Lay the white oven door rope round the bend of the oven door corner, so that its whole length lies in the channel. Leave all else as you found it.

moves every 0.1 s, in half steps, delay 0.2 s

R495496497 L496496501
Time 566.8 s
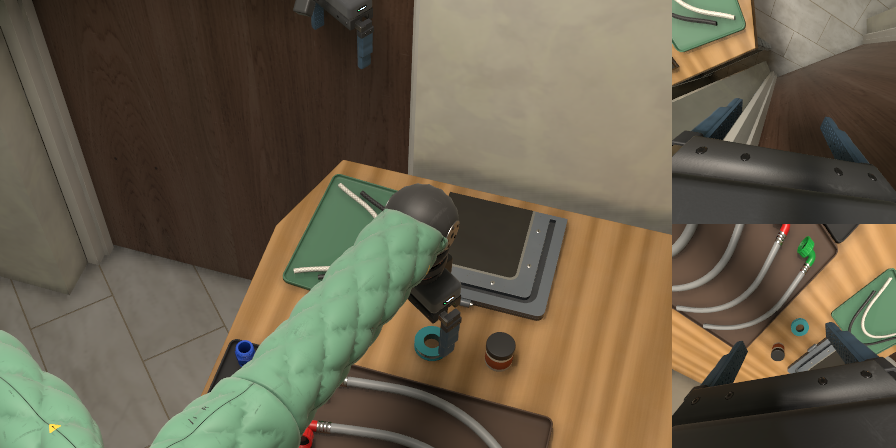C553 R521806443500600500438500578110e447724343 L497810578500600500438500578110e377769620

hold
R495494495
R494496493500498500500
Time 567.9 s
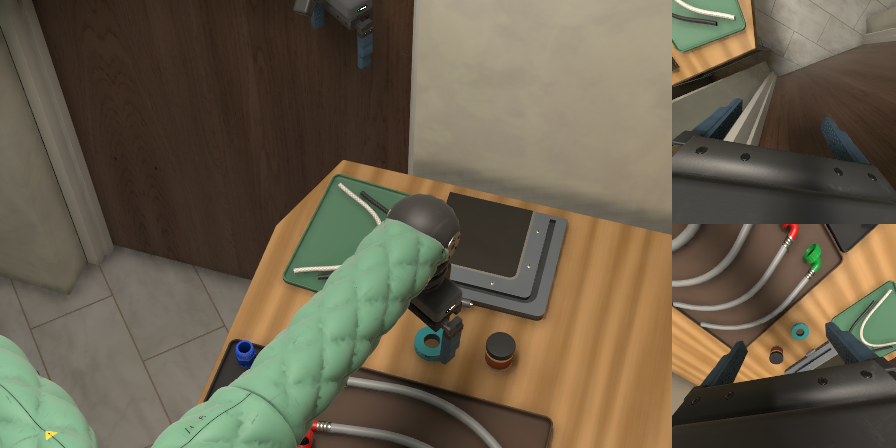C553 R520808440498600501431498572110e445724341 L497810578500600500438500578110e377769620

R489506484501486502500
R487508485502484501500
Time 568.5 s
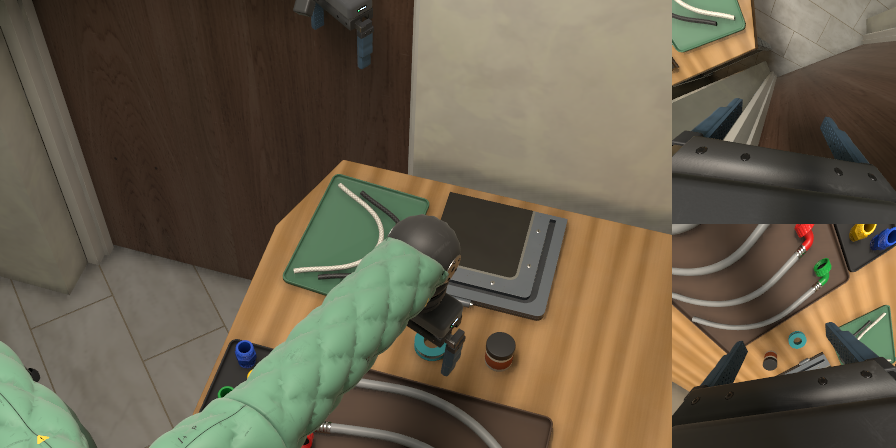C553 R519812437495600503419494559110e443725339 L497810579500600500438500578110e377769620

R486514496505478503500e502576491
R485516500505476503500e504588493
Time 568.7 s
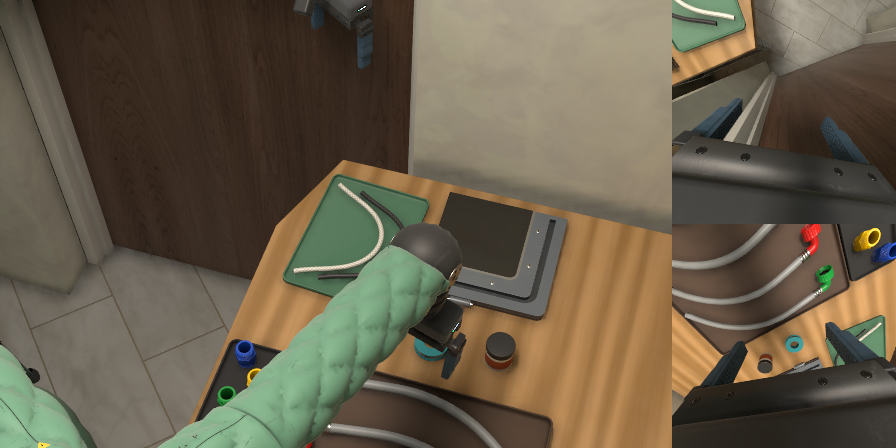C553 R518814436493600504415492552110e443727338 L497810578500600500438500578110e377769620

R487518504505472503500e508588498
R487520506505472503500e508590500
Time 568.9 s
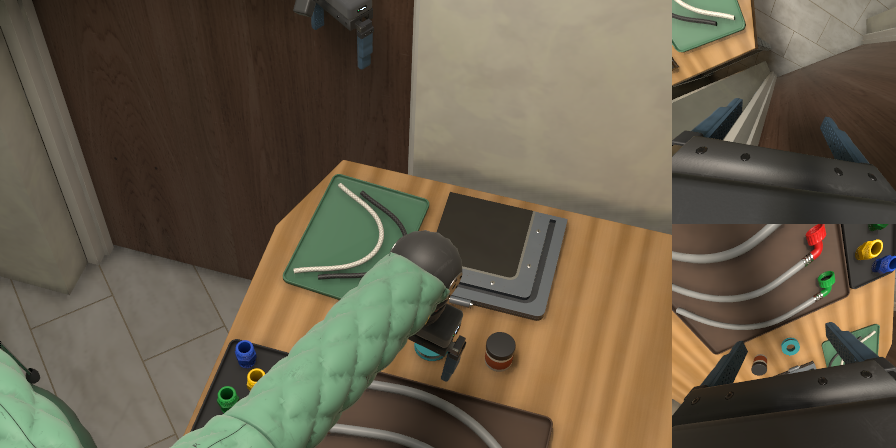C553 R517816436492599506410490543110e442730337 L497810579500600500438500578110e377769620

R486520508505472503500e509594502
R487516514507470502500
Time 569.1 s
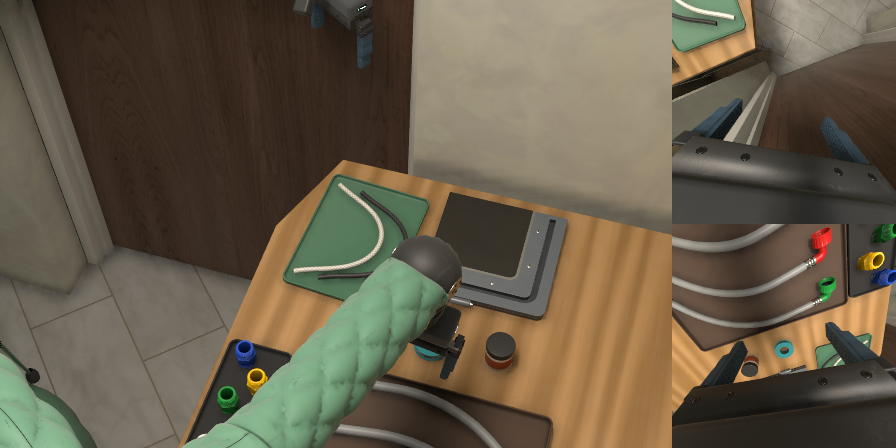C553 R516819436490599506406488533110e443735337 L497811579500600500438500578110e377769620

R486520516507470502500
R487518518507470502500e511584509
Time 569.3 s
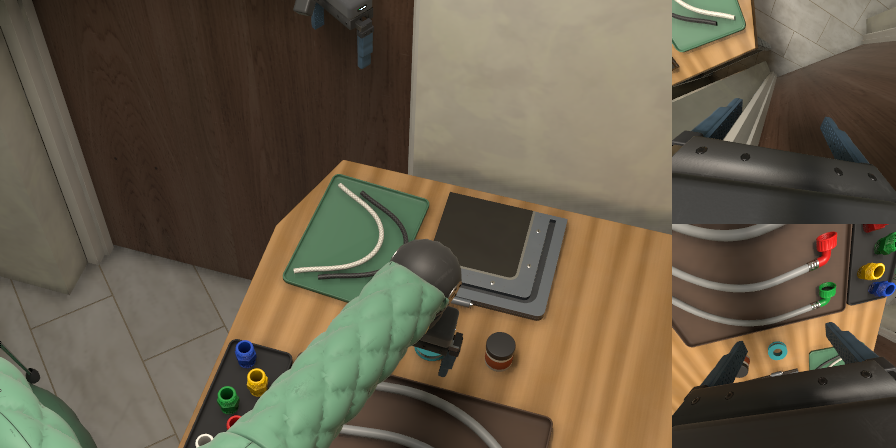C553 R515821438488599508403486522110e443739337 L497810579500600500438500578110e377769620

R486518523509468502500e515574515
R485516529508464500500e519576522
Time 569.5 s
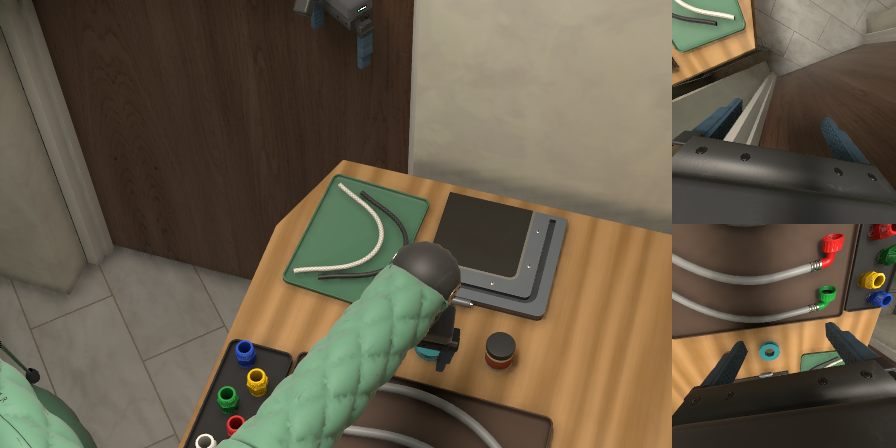C553 R514824440486599509402485511110e444745338 L497810578500600500438500578110e377769620

R485520533509462502500e522572525
R486516533509464502500e522560527
